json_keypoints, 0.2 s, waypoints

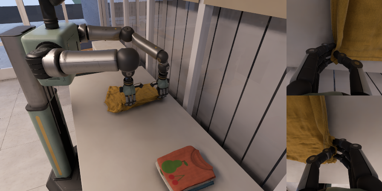R 415 -6 72, -2 4 -100, 35 -94 -5, 0, tips 0 -5 143, 23 3 144, 0 12 147, -23 2 144. L 648 116 37, -2 3 -100, -37 93 4, 1, tips 0 6 142, 23 -5 144, 0 -12 147, -23 -5 144. Base. Camera 422 -955 754, 8 83 -55, 100 -9 1
{"right": {"points": [417.4, -11.5, 192.0, 411.6, 2.9, 72.6, 418.6, -15.9, 71.7], "thumb": [0.0, -5.3, 142.6], "index": [23.0, 3.1, 144.4], "middle": [0.0, 12.1, 147.3], "ring": [-23.0, 2.4, 144.1]}, "left": {"points": [650.5, 111.9, 156.7, 644.3, 125.7, 37.2, 652.0, 106.2, 36.4], "thumb": [0.0, 6.3, 142.5], "index": [23.0, -4.9, 144.5], "middle": [0.0, -12.4, 146.8], "ring": [-23.0, -5.3, 144.3]}, "base": [0.0, 0.0, 0.000]}

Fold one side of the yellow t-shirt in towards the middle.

{"right": {"points": [410.9, 5.1, 195.5, 403.7, 23.1, 76.6, 410.7, 4.1, 75.0], "thumb": [0.0, 1.6, 139.3], "index": [23.0, 2.3, 144.3], "middle": [0.0, 3.2, 143.8], "ring": [-23.0, 2.5, 143.8]}, "left": {"points": [649.8, 113.7, 158.9, 643.0, 129.6, 39.8, 650.3, 111.1, 38.5], "thumb": [0.0, -0.6, 139.3], "index": [23.0, -3.4, 143.9], "middle": [0.0, -4.0, 143.9], "ring": [-23.0, -4.6, 143.9]}}
